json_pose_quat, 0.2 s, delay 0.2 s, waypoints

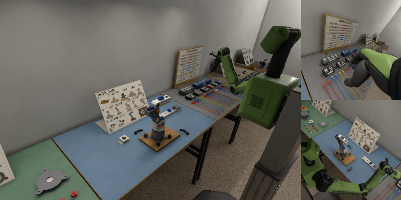R 616 -387 362, 19 8 -98, 58 -81 5, 42, tips 15 18 124, 24 75 125, 6 75 125, -10 40 66. Base. Camera -228 967 826, 68 -57 -46, -62 -79 6
{"arm": {"position": [0.616, -0.387, 0.362], "rotation": [0.007, -0.947, -0.305, -0.101], "gripper": 0.042, "thumb": [0.015, 0.018, 0.124], "index": [0.024, 0.075, 0.125], "middle": [0.006, 0.075, 0.125], "ring": [-0.010, 0.040, 0.066]}, "base": [0.000, 0.000, 0.000]}

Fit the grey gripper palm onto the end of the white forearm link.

{"arm": {"position": [0.645, -0.351, 0.320], "rotation": [0.014, -0.917, -0.392, -0.073], "index": [0.023, 0.075, 0.125]}}
